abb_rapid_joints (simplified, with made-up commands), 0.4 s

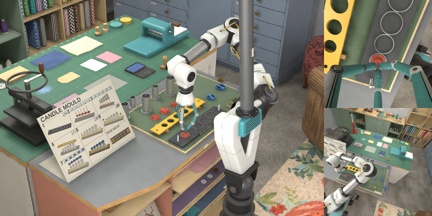R joints 128 34 -111 125 -70 77 93, 358 -60 928, -1 -4 -100, -98 17 0, 5, tips 0 -10 199, 8 5 200, -6 4 199. Torso joints 255. Base. Camera -770 1438 2275, 54 -64 -55, -76 -65 1
MoveAbsJ [128.1,34.3,-110.6,124.8,-70.0,76.7,93.2], v10, fine, tool0;
g_MoveTo 4.7;
Set_thumb [0.0,-9.7,199.4];
Set_index [8.0,4.6,199.7];
Set_middle [-6.5,3.6,199.3];
Set_torso [255.4];
Set_base [0.0,0.0,0.0];

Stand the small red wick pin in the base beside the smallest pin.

MoveAbsJ [132.1,40.5,-108.3,118.4,-64.8,84.2,82.2], v200, fine, tool0;
g_MoveTo 34.7;
Set_thumb [0.0,-23.9,199.4];
Set_index [20.9,11.6,199.7];
Set_middle [-20.7,12.2,199.3];
Set_base [0.1,0.1,0.0];
